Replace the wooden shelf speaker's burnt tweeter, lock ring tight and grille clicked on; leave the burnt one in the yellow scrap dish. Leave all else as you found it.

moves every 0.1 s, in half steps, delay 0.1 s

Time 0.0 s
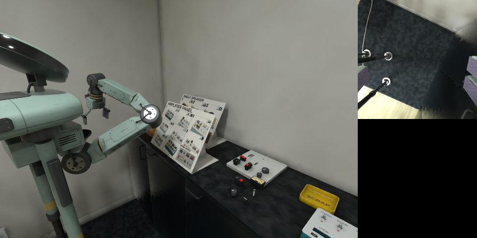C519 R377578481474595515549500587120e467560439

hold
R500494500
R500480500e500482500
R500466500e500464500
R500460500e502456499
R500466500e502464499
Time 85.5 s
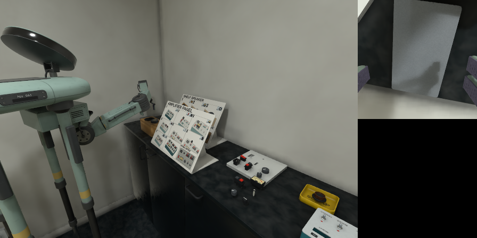C519 R431604601506599509426510434119e440559506

R497544503485516510500
R500524500
R500508500
R500500500500500500500
R500500500
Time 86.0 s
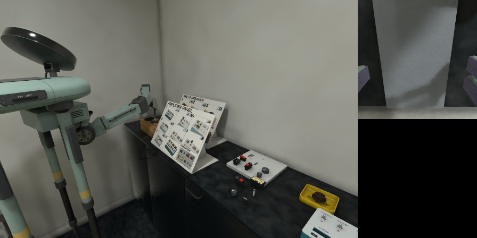C519 R430612602500600500419500441119e437564513

hold
R500504500
R503520501
R504538505
R503540503
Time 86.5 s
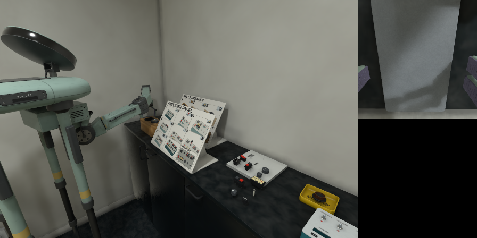C519 R431616603500600500419500441119e438566513

R503530501
R500518500
R500510500502500499476
R500504500
hold
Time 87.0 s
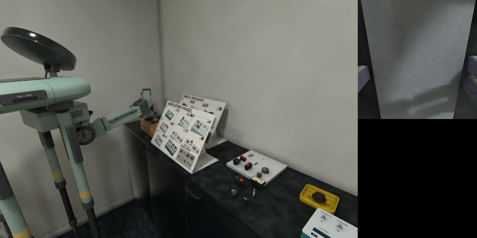C519 R431621603500600500419501441116e439569513

R500500500
hold
hold
R500478500
R500454500
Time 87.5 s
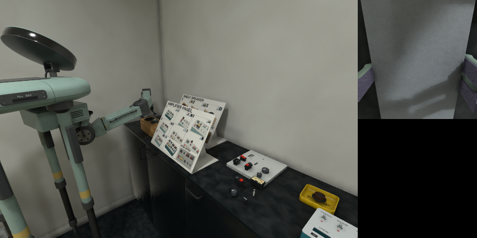C519 R431619603500600500419501441103e439568513

R501424497501500502490
R502408493
R503400481
R508406467
R518422441
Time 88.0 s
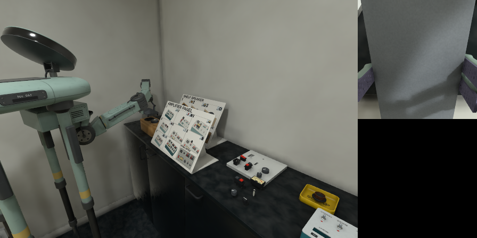C519 R432598600500600501419500441103e436559512

R523444420
R526466408
R526482402498500501500
R528496397
R529502394
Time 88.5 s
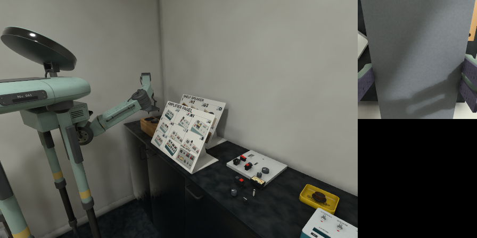C519 R438587577500600501419501441103e444551493

R529510398
R527516404
R523524420498500501500
R518530437
R510534464
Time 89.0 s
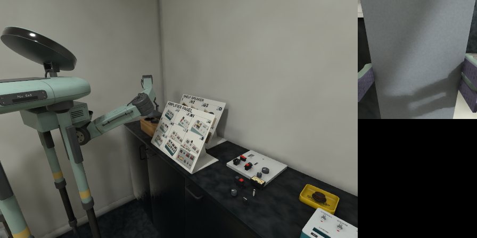C519 R445591553500600501419501441103e452552467

R504534488
R500522500
hold
hold
hold
R500504500
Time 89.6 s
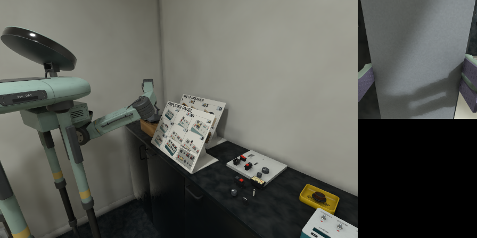C519 R446596550500600501419500441103e453556462

R500508500500502500500
R500508500
R500508500
R500510500
R500510500
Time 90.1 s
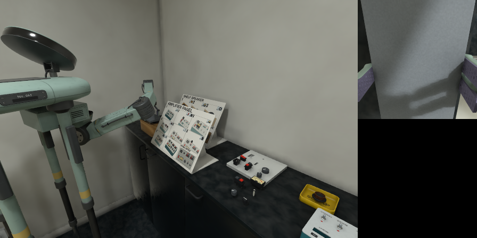C519 R446598550500600500419501441103e454556462

R500508500
hold
hold
R500510500
R500516500
R500522500
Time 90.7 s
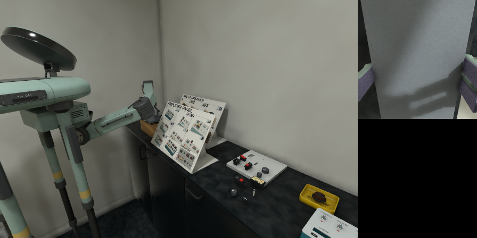C519 R446599550501600500419501441103e454556462

R500528500
R500530500
hold
hold
R500532500
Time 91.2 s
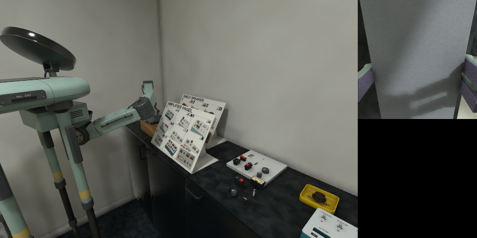C519 R446599550501600501419501441103e454557462

R500536500
hold
hold
hold
R499516498
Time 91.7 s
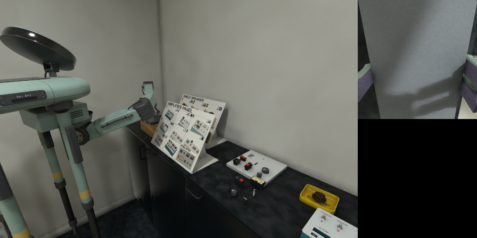C519 R446600550501600502419502442103e454557461

R499506498
R499500498
R499496498
R499494498
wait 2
R499498498496500501517
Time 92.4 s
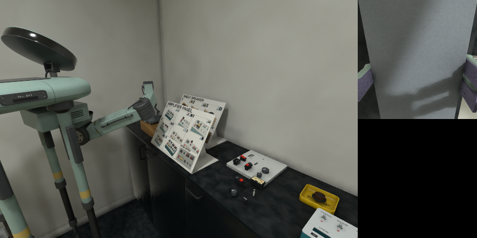C519 R446600550501600502419502442103e454557461

hold
R499500498
hold
R501502502500500500500
hold
